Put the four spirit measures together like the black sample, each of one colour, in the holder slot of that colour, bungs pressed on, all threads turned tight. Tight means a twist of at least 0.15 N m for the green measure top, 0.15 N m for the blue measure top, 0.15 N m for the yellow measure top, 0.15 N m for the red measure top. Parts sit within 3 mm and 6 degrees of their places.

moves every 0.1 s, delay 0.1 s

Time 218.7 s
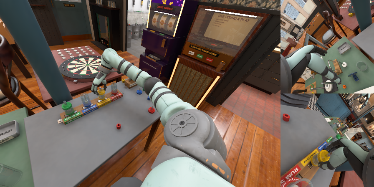C541 R454607366500600501438501422037t513513604i518563606m503562606e526576348 L381559257500600500579500439081t513510603i518411604m503410605e392531170 E448537

R501498500500523500500t502522495i500486497m500494498
R501499499500535501500
R501499499500544501500t503521495i499485497m501492498e532510498
R501498499500547500500i499485496
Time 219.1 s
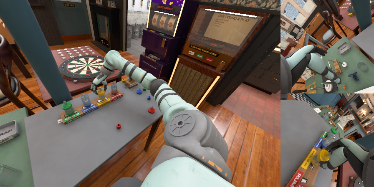C541 R454607366501600501414501449033t512516604i518562605m503561605e535578348 L381559257500600500579500439081t513510603i518411604m503410605e392531170 E448537

R501499499500548500500
R501499499501548501500e517498499
R501499499501548501500
R500499499500548501500
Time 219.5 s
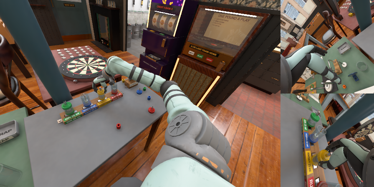C541 R454607366501600500402501519033t513516604i518562605m504561605e547578347 L381559257500600500579500439081t513510603i518411604m503410605e392531170 E448537

R500499499500549500500
R501499499500549500500e475502501
R500499499501548500500
R500499499501549499500
